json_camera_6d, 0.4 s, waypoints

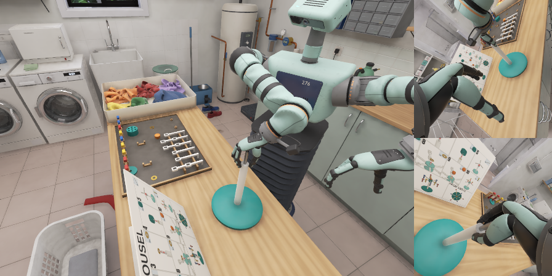R 116 80 605, -3 79 61, -99 -10 8, 19, tips 11 22 105, 18 54 106, 3 53 106. L 324 105 436, -2 81 59, 97 15 -17, 81, tips 13 10 103, 18 -89 104, 3 -90 105. Base. Camera 647, 2 -80 -60
{"right": {"position": [0.116, 0.080, 0.605], "rotation": [-0.123, 0.600, -0.791, -0.992, -0.098, 0.080], "gripper": 0.019, "thumb": [0.011, 0.022, 0.105], "index": [0.018, 0.054, 0.106], "middle": [0.003, 0.053, 0.106]}, "left": {"position": [0.324, 0.105, 0.436], "rotation": [0.223, -0.573, 0.788, 0.975, 0.151, -0.165], "gripper": 0.081, "thumb": [0.013, 0.010, 0.103], "index": [0.018, -0.089, 0.104], "middle": [0.003, -0.090, 0.105]}, "base": [0.000, 0.000, 0.000]}

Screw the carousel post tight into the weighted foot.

{"right": {"position": [0.117, 0.081, 0.605], "rotation": [0.355, 0.573, -0.739, -0.934, 0.193, -0.299], "gripper": 0.026, "thumb": [0.011, 0.018, 0.104], "index": [0.018, 0.056, 0.105], "middle": [0.003, 0.057, 0.105]}, "left": {"position": [0.324, 0.105, 0.436], "rotation": [0.223, -0.573, 0.788, 0.975, 0.150, -0.166], "gripper": 0.081, "thumb": [0.013, 0.010, 0.103], "index": [0.018, -0.089, 0.104], "middle": [0.003, -0.090, 0.105]}, "base": [0.000, 0.000, 0.000]}
